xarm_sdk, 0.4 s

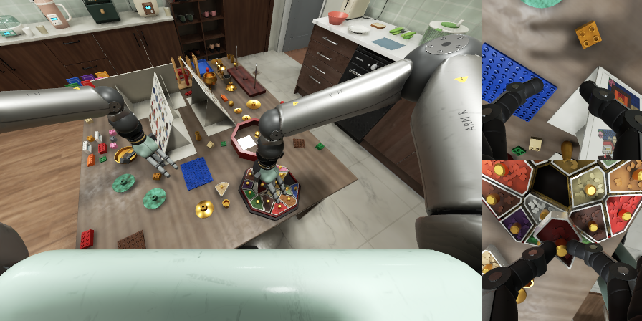R 411 -88 131, -2 -3 -100, -66 -75 3, 8, tips 0 -14 144, 23 87 141, 0 12 146, -23 87 141. L 517 369 129, -1 -3 -100, 55 83 -3, 36, tips 0 27 145, 23 -103 129, 0 -26 147, -23 -102 129. Base. Head 0 56. Camera 127 3 717, 56 0 -83, 0 -100 0
right.set_servo_cartesian([411.4, -87.5, 131.0, 178.1, -0.2, -41.3])
right.set_gripper_position(55)
right.move_thumb(0.0, -14.1, 144.5)
right.move_index(23.0, 86.8, 141.2)
right.move_middle(0.0, 11.8, 146.0)
right.move_ring(-23.0, 86.9, 141.4)
left.set_servo_cartesian([517.3, 368.9, 129.0, -178.1, 0.4, 146.5])
left.set_gripper_position(244)
left.move_thumb(0.0, 27.5, 144.9)
left.move_index(23.0, -102.8, 129.0)
left.move_middle(0.0, -26.5, 147.0)
left.move_ring(-23.0, -102.5, 129.0)
base.move(0.0, 0.0, 0.0)
head.move(-0.1, 55.7)

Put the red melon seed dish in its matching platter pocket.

right.set_servo_cartesian([447.8, -109.4, 108.3, 178.1, -0.3, -19.2])
right.set_gripper_position(0)
right.move_thumb(0.0, -4.2, 140.5)
right.move_index(23.0, 85.1, 142.4)
right.move_middle(0.0, -3.7, 139.0)
right.move_ring(-23.0, 87.8, 140.4)
left.set_servo_cartesian([518.3, 370.0, 129.2, -178.3, 0.3, 146.5])
left.set_gripper_position(250)
left.move_thumb(0.0, 27.8, 144.7)
left.move_index(23.0, -102.0, 129.3)
left.move_middle(0.0, -26.6, 147.0)
left.move_ring(-23.0, -102.0, 129.5)
base.move(0.1, -0.1, 0.0)
head.move(0.0, 55.6)
